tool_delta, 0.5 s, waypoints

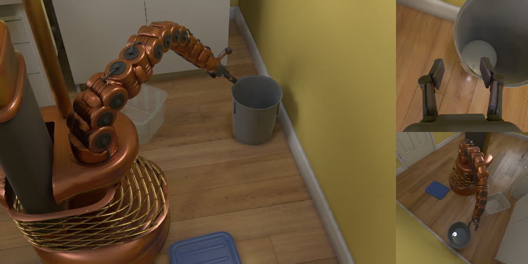R 139 1360 1615, 61 74 29, 50 -8 -86, 60. Camera 1674, -1 73 68, 100 1 0

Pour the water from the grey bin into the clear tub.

R501497511508498491500
